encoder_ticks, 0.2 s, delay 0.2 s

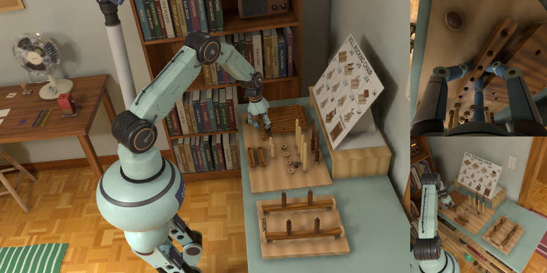R joints -43 55 86 -16 30 54, 444 396 30, 15 2 -99, 99 4 15, 25, tips 0 -21 147, 17 11 147, -18 11 147. Torso joints 320. Base. Camera 379 -1042 1165, -11 77 -63, 99 2 -15
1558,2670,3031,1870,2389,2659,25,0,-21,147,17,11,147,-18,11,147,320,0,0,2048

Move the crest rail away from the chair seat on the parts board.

1558,2670,3032,1870,2389,2659,15,0,-23,147,9,6,147,-11,6,147,320,0,0,2048
